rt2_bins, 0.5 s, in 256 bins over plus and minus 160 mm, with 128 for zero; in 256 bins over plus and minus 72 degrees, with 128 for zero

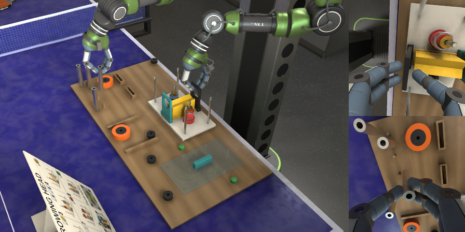R 563 -138 139, 0 0 -100, -99 13 0, 5, tips 0 -13 144, 12 9 146, -12 10 146. L 305 102 120, -8 1 -100, 100 1 -8, 15, tips 0 17 145, 12 -15 146, -12 -15 147. Base. Camera 948 938 901, -42 -62 -66, -84 54 2

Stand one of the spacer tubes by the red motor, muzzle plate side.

0 78 197 155 128 130 139 255 128 132 126 128 125 126 128 126 126 146 168 161 128 127 146 210 128 131 128 128 125 128 128 125 128 128 128 128
